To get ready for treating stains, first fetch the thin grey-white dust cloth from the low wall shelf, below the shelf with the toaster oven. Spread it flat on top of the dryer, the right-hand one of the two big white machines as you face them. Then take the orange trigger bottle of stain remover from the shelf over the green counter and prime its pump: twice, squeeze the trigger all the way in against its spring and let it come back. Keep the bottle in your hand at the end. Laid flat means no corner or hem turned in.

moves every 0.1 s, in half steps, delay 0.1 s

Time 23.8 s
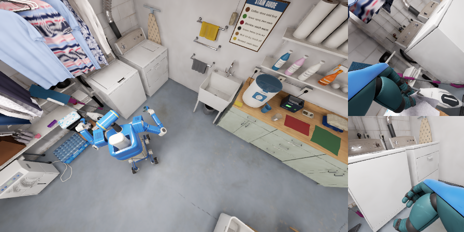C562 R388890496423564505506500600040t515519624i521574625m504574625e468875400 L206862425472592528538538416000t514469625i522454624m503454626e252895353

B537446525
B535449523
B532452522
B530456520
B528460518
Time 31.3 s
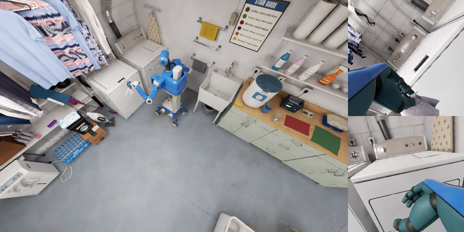C562 R457864715431564466455500590040t515519624i521574625m504574625e574851673 L334836563462592511575538446000t514469625i522455624m503454626e408870523

R500452500e500454500 L502450498e500454500
R502452500e500454500 L502452498e500454500
R502454498e500456498 L502454498e502456500
R502452498e500456500 L502452498e500456500
R502452498e500456500 L502452498e500456500
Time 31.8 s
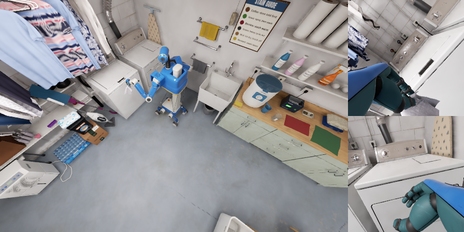C562 R457853715431564466455500590040t515519624i521574625m504574625e574840673 L334825563462592511575538446000t514469625i522455624m503454626e408859523

R502452500e500456500 L502452500e500454500
R500452498e500454500 L502452500e500454500
R500454498e500454500 L502452498e502454500
R500450498e500452500 L500450498e500454500
R502454500e500454498 L500454498e502454500
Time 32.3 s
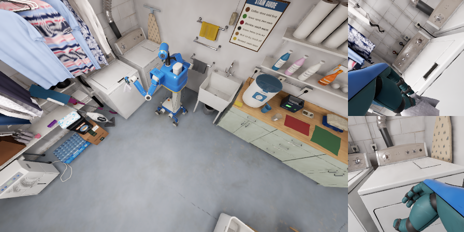C562 R456841715431564466455500590040t515519624i521574625m504574625e574828673 L334814563462592511575538446000t514469625i522455624m503454626e408847523

R502452498e500454500 L502452498e500454500
R502452498e500456500 L502452498e500454500
R502450498e500454500 L502450498e498454500
R502450500e500454500 L502450498e500454500
R502452498e500454500 L502452498e502454500
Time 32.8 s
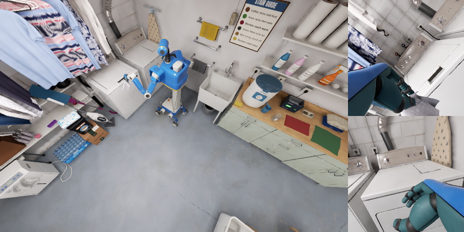C562 R457830715431564466455500590040t515519624i521574625m504574625e574817673 L334802563462592511575538446000t514469625i522455624m503454626e408836523

R502452498e500454500 L502452498e500454500
R500454498e500456500 L502456498e502456500
R500452498e500456500 L502454498e500456500
R502454498e500456500 L500452500e500456500
R502454498e500456500 L500452500e498454500
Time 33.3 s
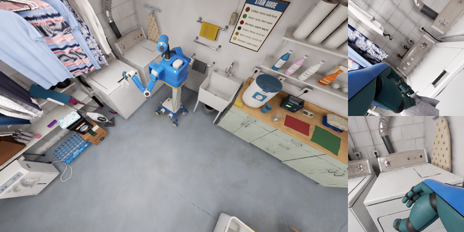C562 R457819715431564466455500590040t515519624i521574625m504574625e574806673 L334791563462592511575538446000t514469625i522455624m503454626e408825523

R502454500e500456500 L502454498e500456500
R502458500e500458500 L502458498e504458501
R502464498e499458496 L502464498e510462502
R502474498e499468496 L502474498e510470500
R502482498e500480498 L502482498e506482499
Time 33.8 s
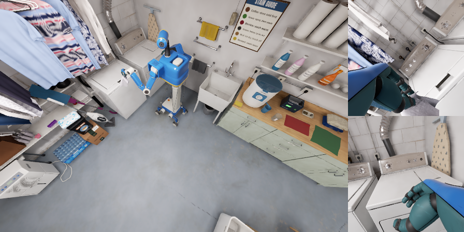C562 R457810715431564466455500590040t515519624i521574625m504574625e574795672 L334782563462592511575538446000t514469625i522455624m503454626e410815523

L502490498e502492500
hold
hold
hold
hold
hold
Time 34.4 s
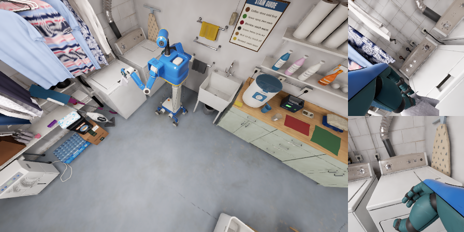C562 R457809715431564466455500590040t515519624i521574625m504574625e574794672 L334781563462592511575538446000t514469625i522455624m503454626e410814523

R494496497500498502500 L493514505503502505500e514520527
R488496496 L483536515508506512500e536540555
R484498497498496502500 L471564530515512519500e564552563
R486498498498496502500 L461580538518514525500e580548554
R486500498497496504500 L457592541520514528500
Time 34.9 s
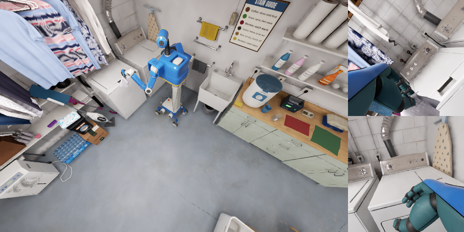C562 R454809714431563464454500589040t515519624i521574625m504574625e573795673 L331788566456588517570546445000t514469625i522455624m503454626e416820532

R487498494497496504500 L457594541519514530500e569526526
R481498493497496504500 L457588539521516530500e551516510
R477498494497494504500 L459580538521516530500e532508505
R471500493497494506500 L468554535521510530500e522504502
R469500493497494506500 L480518533519502530500e517502493
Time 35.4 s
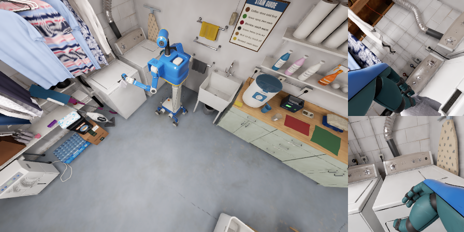C562 R449809714431560459450501587040t515519624i521574625m504574625e569797677 L318811578439569540546572448000t514469625i522455624m503454626e432827538

R469500493497492506500 L497478528519494530500e521500485
R473500493497492506500 L510448524521488532500e521500483
R473498493497492506500 L518430523521486532500e521500481
R473500491495494505500 L521426522521486532500e517500485
R471500493495494505500 L523426520524486528500e516502499
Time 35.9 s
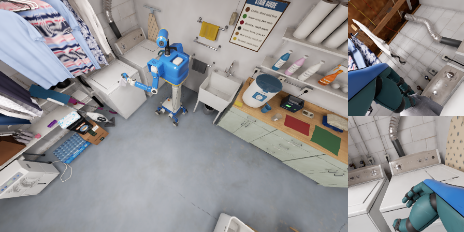C562 R441810712431556453445501583040t515519624i521574625m504574625e563800682 L318802586421543544528589464000t514469625i522455624m503454626e437827534

R469500493497494506500 L526430516526484525500e524510536
R469500493497492506500 L528432515529482521500
R471500493497492506500 L532432515527482521500e541516618
R472500495495494505500 L536440528520486513500e533508581
R473500493495494505500 L540452541513492506500e515500507
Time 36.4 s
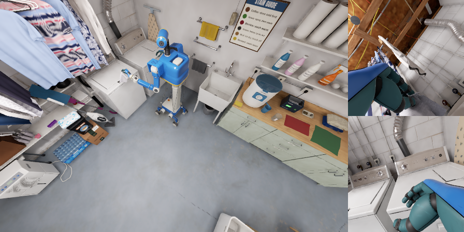C562 R433811710432551447440502580040t515519624i521574625m504574625e556802685 L324785590410517539514598488000t514469625i522455624m503454626e445829550

R477498492497494504500 L534468542505498497500e475490407
R481496491 L528486537498502489500e441474354
R485496491500496502500 L525494533494504487500e429462365
R485498491 L522500536490506484500e434462410
R483500495497496504500 L528496551489506480500e427460439
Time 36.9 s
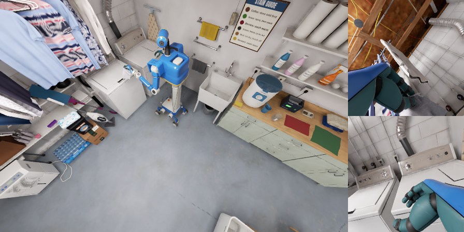C562 R428811709433548443436502577040t515519624i521574625m504574625e552804688 L331780601410522538519597488000t514469625i522455624m503454626e433823525

R476500496497494504500 L540494578486508473500e407458460
R472500497497494506500 L551496596483510469500e396460489
R470502495495494505500 L554498600479510466500e399468524
R471500493495494505500 L555498596479510466500e408478556
R471500493497492506500 L555496598479510466500e416484581
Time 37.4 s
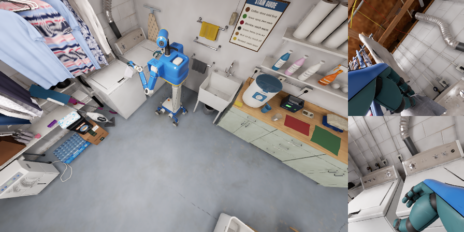C562 R422812708434543439433502574040t515519624i521574625m504574625e546806690 L342781622422548539540588474000t514469625i522455624m503454626e411815526

R471502493497492506500 L555498598481510466500e428490604
R471500493497492506500 L552496600481510466500e440488618
R471500493495494505500 L552496600482510464500e450486628
R471498493497494506500 L552496600482510464500e462480632
R475500492497494504500 L554496600481510466500e472474633
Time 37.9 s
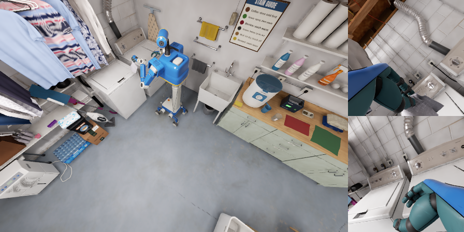C562 R415812706436539434428501570040t515519624i521574625m504574625e539808691 L354782644440572536558570458000t514469625i522455624m503454626e398813548

R481500493498494502500 L553496598481510466500e482468631
R485498495497496504500 L553496598481510466500e493464629
R487498496 L553498598481510466500e498456619
R487498494499498504500 L548498589485510469500e488446595
R485498493498496502500 L537496569488508476500e479444565
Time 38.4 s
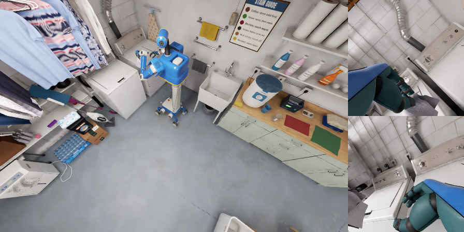C562 R409812705438535430425500567040t515519624i521574625m504574625e533810692 L369784672469592525571539442000t513469625i522455624m503454625e393802584

R487498494498496502500 L522496540492504485500e480460535
L510496516
hold
hold
hold
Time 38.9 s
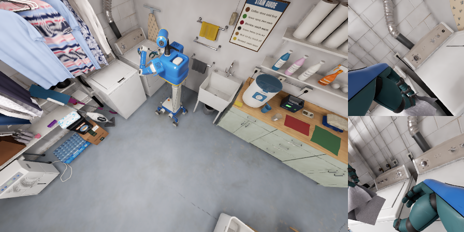C562 R407813705439534428424500565040t515519624i521574625m504574625e531811692 L373784680479595521573530439000t513469625i522455624m503454625e391797589

hold
hold
L497498495
R499496496 L497500493
hold
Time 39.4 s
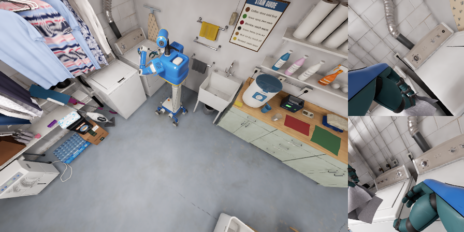C562 R407813705439534428424500565040t515519624i521574625m504574625e531811692 L373784680479595521573530439000t513469625i522455624m503454625e391797589

hold
L501496496
hold
hold
B502498500
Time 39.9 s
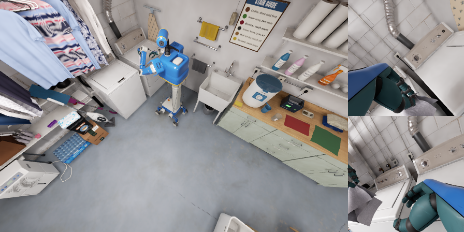C562 R407812704439534428424500565040t515519624i521574625m504574625e531811692 L373784679479595521573530439000t513469625i522455624m503454625e391797589

B508491500
B516482501
B524473502
B531465502
B537458502
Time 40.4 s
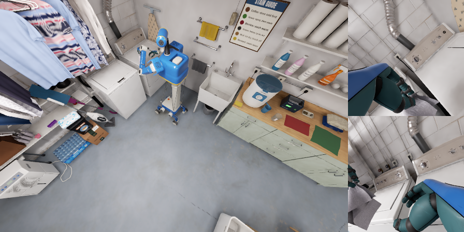C562 R405812713439535429424500565040t515519624i521574625m504574625e529811706 L371783688479595522573530439000t513469625i522455624m503454625e390797603

R506502511 B542454502
B544452502
B545451502
B544451503
B542454503
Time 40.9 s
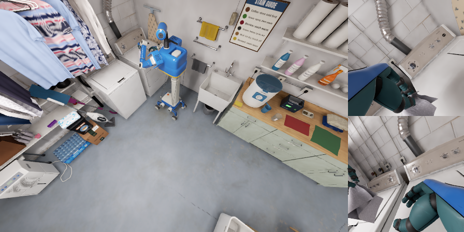C562 R401813749440534428423500564040t515519624i521574625m504574625e524811741 L367784723479595521574530440000t513469625i522455624m503454625e386797636

B538459502
B534464501
B527470501
B519479501
B511487501
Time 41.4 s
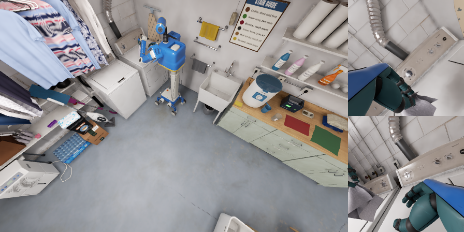C562 R396813775440534427423501564040t515519624i521574625m504574625e520811765 L363784750478595520574530440000t513469625i522455624m503454625e382797659

hold
hold
hold
hold
hold
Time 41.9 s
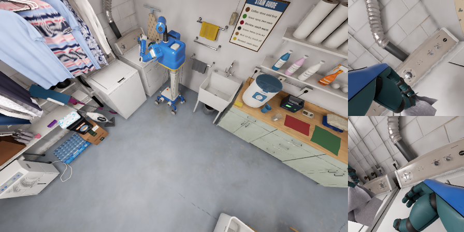C562 R396812775440534427423500563040t515519624i521574625m504574625e520811766 L362784749478595521574530440000t513469625i522455624m503454625e382797660

hold
hold
hold
hold
hold
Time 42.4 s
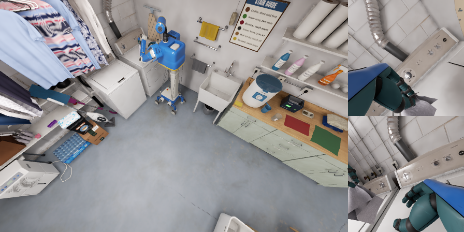C562 R396813777440534427423500564040t515519624i521574625m504574625e520811766 L363784751478595521574530440000t513469625i522455624m503454625e382797661

hold
hold
hold
hold
hold
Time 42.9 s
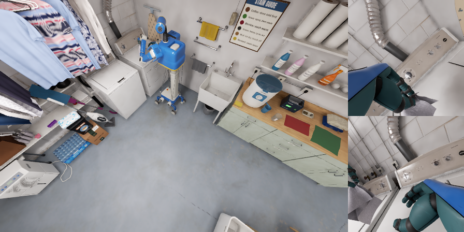C562 R396813776440534427423500564040t515519624i521574625m504574625e520811766 L362784751478595521574530440000t513469625i522455624m503454625e382797661

hold
hold
hold
hold
hold
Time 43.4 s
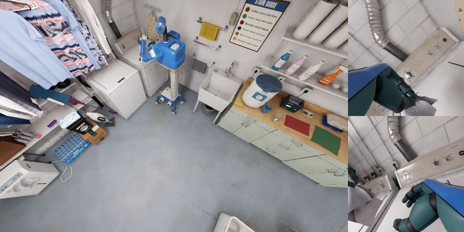C562 R396813776440534427423500564040t515519624i521574625m504574625e520811766 L363784751478595521574530440000t513469625i522455624m503454625e382797661

hold
hold
hold
hold
hold
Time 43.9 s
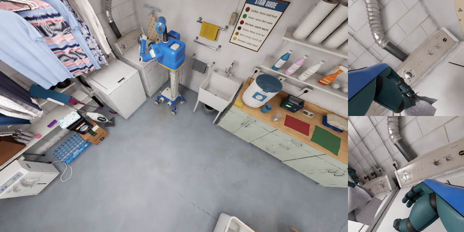C562 R396813776440534427423500564040t515519624i521574625m504574625e520811766 L363784751478595521574530440000t513469625i522455624m503454625e382797661

hold
hold
hold
hold
hold
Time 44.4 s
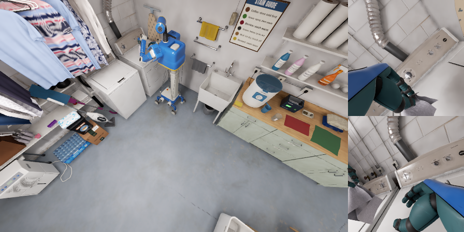C562 R396813776440534427423500564040t515519624i521574625m504574625e520811766 L363784751478595521574530440000t513469625i522455624m503454625e382797661

hold
hold
hold
hold
hold
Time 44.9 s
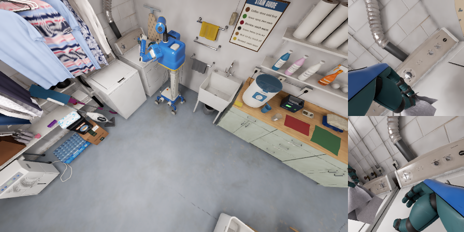C562 R396813776440534427423500564040t515519624i521574625m504574625e520811766 L363784751478595521574530440000t513469625i522455624m503454625e382797661

hold
hold
hold
hold
hold
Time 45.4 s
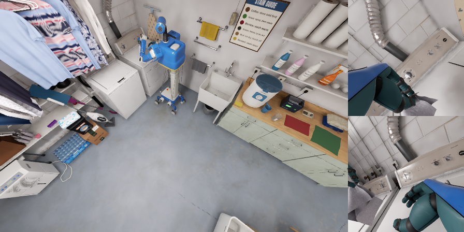C562 R396813776440534427423500564040t515519624i521574625m504574625e520811766 L363784751478595521574530440000t513469625i522455624m503454625e382797661

hold
hold
hold
hold
hold
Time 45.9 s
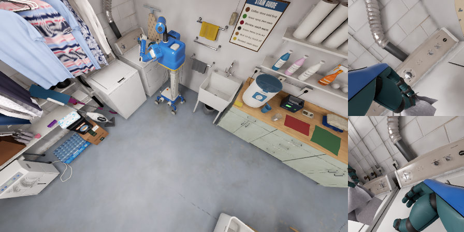C562 R396813776440534427423500564040t515519624i521574625m504574625e520811766 L363784751478595521574530440000t513469625i522455624m503454625e382797661

hold
hold
hold
hold
hold
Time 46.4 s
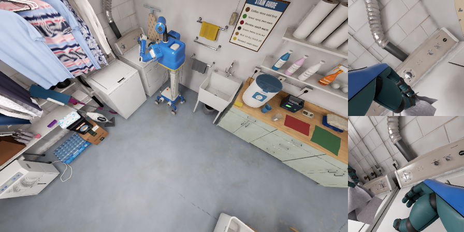C562 R396813776440534427423500564040t515519624i521574625m504574625e520811766 L363784751478595521574530440000t513469625i522455624m503454625e382797661

hold
hold
hold
hold
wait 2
R488492490497504506500t500505500i500495500m500495500
